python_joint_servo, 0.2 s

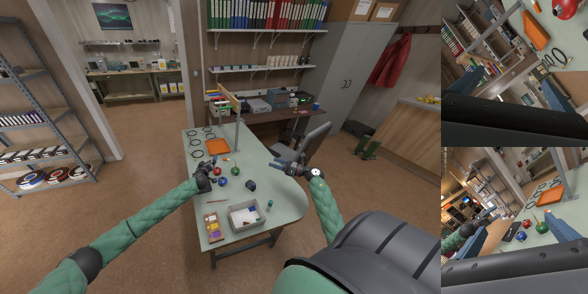R joints -16 23 40 109 -77 60 -43, 576 -607 265, 86 50 -7, 44 -81 -39, 110. L joints 46 10 -76 88 -28 -38 -65, 813 -292 218, 80 -58 -15, 38 68 -62, 110. Torso joints 884. Camera 139 -45 857, 72 -35 -60, -44 -90 0
right.servo_j([-0.271, 0.398, 0.691, 1.910, -1.346, 1.054, -0.751])
right.gripper.move(0.110)
left.servo_j([0.799, 0.174, -1.334, 1.543, -0.485, -0.656, -1.130])
left.gripper.move(0.110)
torso.move(0.884)

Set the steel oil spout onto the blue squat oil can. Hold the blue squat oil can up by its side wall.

left.servo_j([0.826, 0.167, -1.373, 1.533, -0.414, -0.708, -1.169])
